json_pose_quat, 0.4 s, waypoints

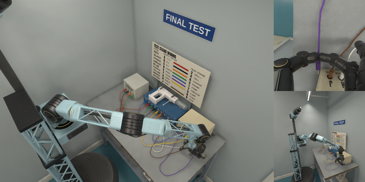R 666 -649 54, 3 0 -100, -12 99 0, 0, tips 0 -13 158, 30 95 176, 0 7 160, -30 99 174. Camera -34 -911 1326, 45 56 -69, 76 -65 -4
{"arm": {"position": [0.666, -0.649, 0.054], "rotation": [0.017, -0.060, 0.998, 0.000], "gripper": 0.000, "thumb": [0.000, -0.013, 0.158], "index": [0.030, 0.095, 0.176], "middle": [0.000, 0.007, 0.160], "ring": [-0.030, 0.099, 0.174]}}

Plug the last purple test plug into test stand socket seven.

{"arm": {"position": [0.640, -0.588, 0.094], "rotation": [0.017, -0.060, 0.998, 0.001], "thumb": [0.000, -0.005, 0.153], "index": [0.030, 0.096, 0.176], "middle": [0.000, -0.006, 0.152]}}
